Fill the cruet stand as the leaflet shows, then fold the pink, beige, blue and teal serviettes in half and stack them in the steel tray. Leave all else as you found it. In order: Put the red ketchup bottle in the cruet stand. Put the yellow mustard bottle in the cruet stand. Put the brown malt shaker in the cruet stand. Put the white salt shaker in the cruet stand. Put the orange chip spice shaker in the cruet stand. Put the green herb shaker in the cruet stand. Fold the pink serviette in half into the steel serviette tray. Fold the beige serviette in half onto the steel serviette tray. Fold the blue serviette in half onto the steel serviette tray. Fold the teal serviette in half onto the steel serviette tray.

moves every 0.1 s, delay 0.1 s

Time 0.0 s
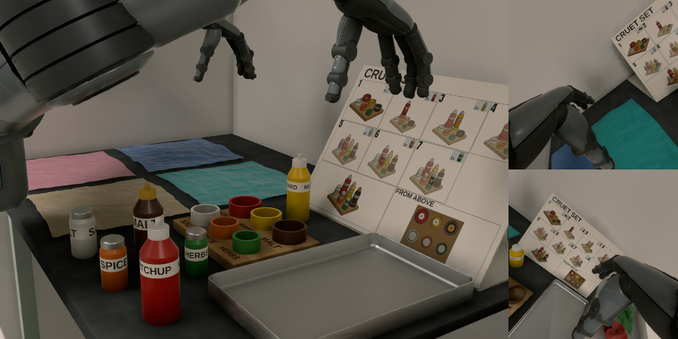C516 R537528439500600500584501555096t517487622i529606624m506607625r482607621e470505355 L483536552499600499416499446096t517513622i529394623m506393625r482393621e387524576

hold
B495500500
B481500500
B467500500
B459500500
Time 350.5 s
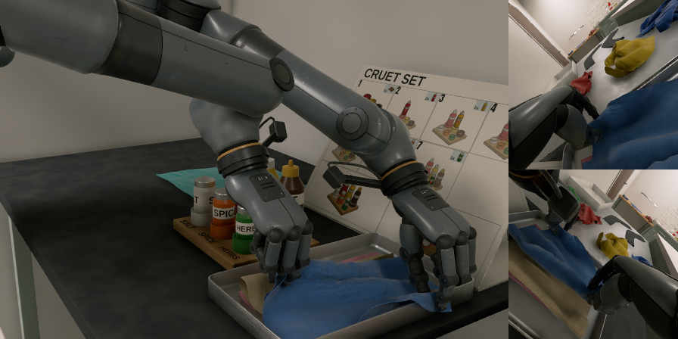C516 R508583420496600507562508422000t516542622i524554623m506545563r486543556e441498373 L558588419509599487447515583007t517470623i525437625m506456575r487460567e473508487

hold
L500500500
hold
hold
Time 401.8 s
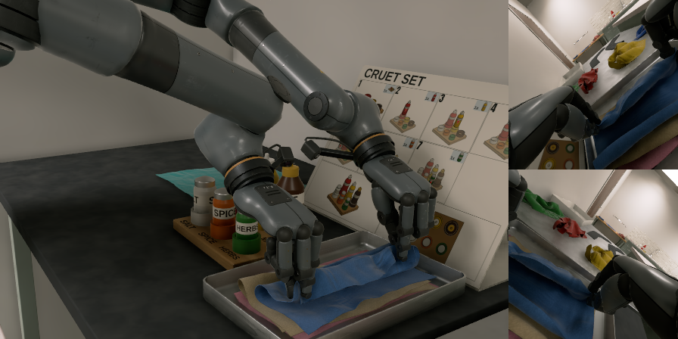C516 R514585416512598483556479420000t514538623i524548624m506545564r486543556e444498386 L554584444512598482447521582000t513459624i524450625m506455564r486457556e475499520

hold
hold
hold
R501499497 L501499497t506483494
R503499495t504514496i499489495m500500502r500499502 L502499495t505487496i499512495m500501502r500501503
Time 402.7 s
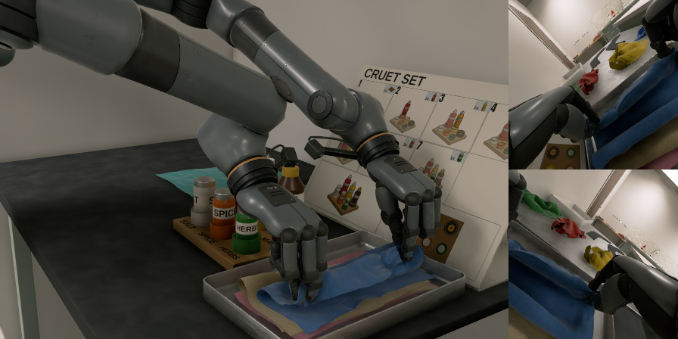C516 R516585413512598483556479420000t516538623i524554625m506544573r487542563e444498385 L555583442512598482448521582000t515462624i524446625m506456573r487459563e475499518

R502498497t502492500i501510500m500500502r500498504 L502499497t503508500i501491500m500500502
R501499497t500497500i500503500r500499502 L502498497t500503500i500497500
R501499497t500493500i501506500 L501499497t499507500i501493500
R502499497t499497500i500502500 L501499497t499503500i500498500
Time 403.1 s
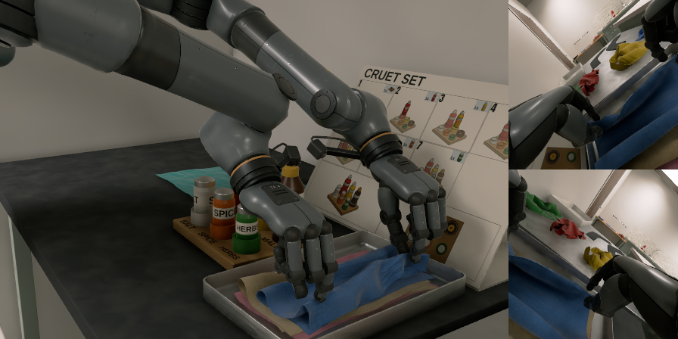C516 R517584412512598483556479420005t517532624i525562625m506544575r487540567e444497384 L556582441512598482447521582003t517468624i525439625m506456575r487460566e476499517

R502498497t500492500i501507500 L502498497t500508500i501493500
R501498497t500498500i500502500 L502498497t500503500i500498500
R501499498t500493500i501507500 Lt500507500i501493500
R501499498t500490500i501510500 L501499499t500510500i501490500
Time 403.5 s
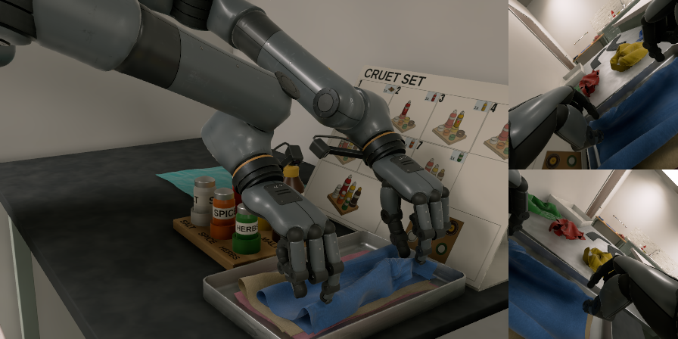C516 R517583411512598483556479420013t517526624i525567625m506544575r487540567e444497383 L557582440512598482448521582012t517474624i525434625m506456575r487460566e476500515

Rt500489500i501510500 L501499499t500511500i501489500
hold
hold
hold
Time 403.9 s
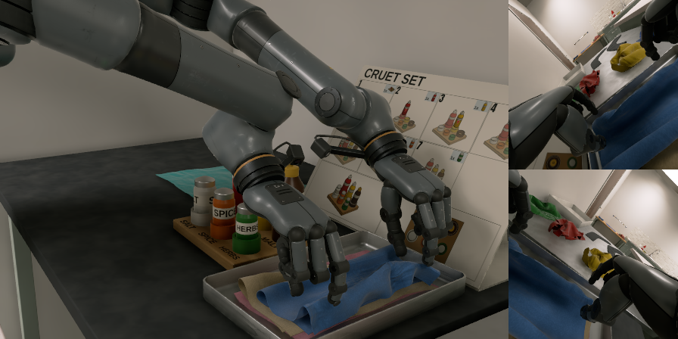C516 R518583411512598483556479420028t517516624i526577625m506544575r487540567e444497383 L557582439512598482447521582028t517484624i526423625m506456575r487460566e476500515

R499499501501500501500t500501500i500499500 L499499501502500501500t500499500i500501500
R498498503502500502500t500504500i500498500 L498497502503500502500t500496500i500502500
R497496504504500503500 L498495502504500502500
R496495504505500503500t500508499i499494499m500500498r500500498e498500491 L497495503505500503500t500492499i500506499m500500498r500500499e504486497
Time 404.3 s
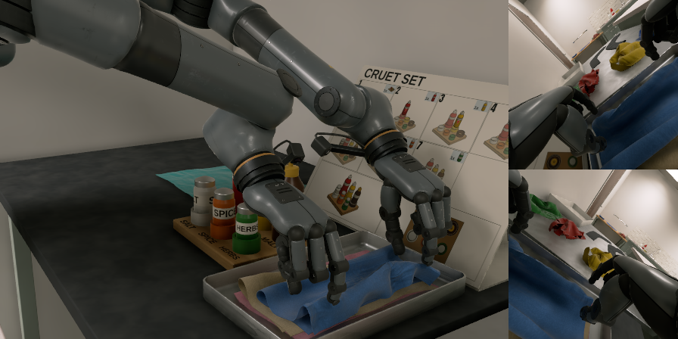C516 R517583412510598485556482419026t517518624i526576625m506544575r487540567e444496382 L556581440510598485447518583026t517482624i526424625m506456575r487460566e477497515

R496494504505500503500t500504500i500496500m500500501r500500499 L497495503505500504500t500497500i500504500m500500501r500500501
R496495504506500503500t500504500i500497500m500500501r500500501 L497495503505500503500t500497500i500503500m500500501
R497497505506500504500t500503501i500497501m500500501r500500501 L497497503506500503500t500498501i500503501m500500501r500500501
R497500505506500504500t500503500 L497499504506500504500t500497500
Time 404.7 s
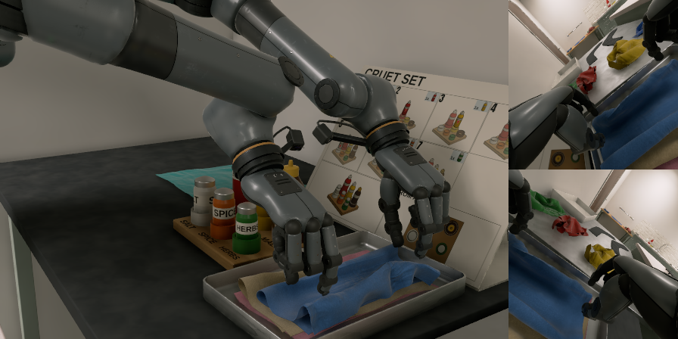C516 R515581414504600494557493418018t517523624i526571625m506544575r487540567e443496379 L555579442504600494446507584018t517477624i526429625m506456575r487460567e478492513

R497502504505500503500t500504500i500496500 L497501503506500504500t500496500i500504500
R497503504506500503500t500505500i500495500 L498503503506500504500t500495500i500505500
R497504504506500504500i500495500 L498503503505500503500i500505500
R497505502506500504500t500504500i500495500 L498503503505500503500t500496500i500505500
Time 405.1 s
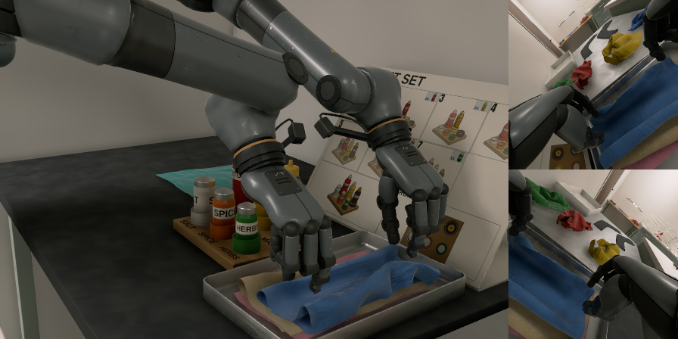C516 R514581416500600502557502418011t517528624i525566625m506544575r487540567e443497377 L554580444499600502446498584011t517473624i525434625m506456575r487460567e478492511

R498505502505500503500t500505500i500495500 L498504503505500503500t500496500i500505500
R498506502504500502500t500505500i500495500 L498506503505500503500t500496500i500505500
R498507502503500502500t500505500i500495500 L498507502504500502500t500495500i500505500
R499508502503500502500t500505500i500494500 L499508501503500502500t499495500i499506500
